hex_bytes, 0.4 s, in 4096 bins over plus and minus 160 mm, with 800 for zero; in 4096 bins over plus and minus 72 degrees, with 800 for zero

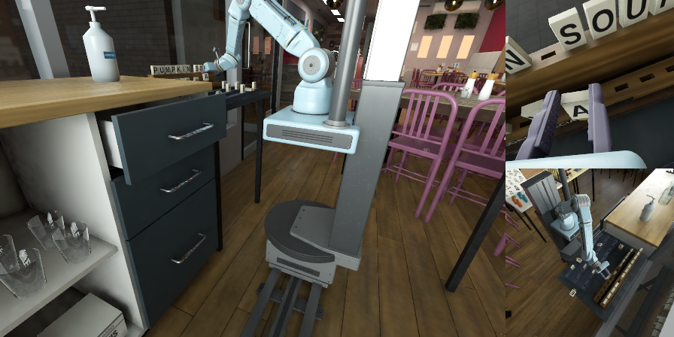R -254 76 1468, -75 37 54, 59 3 80, 31. Base. Camera 982, 1 42 91, 100 -3 0

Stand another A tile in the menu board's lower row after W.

8336F98948FE8DB767B57800800800
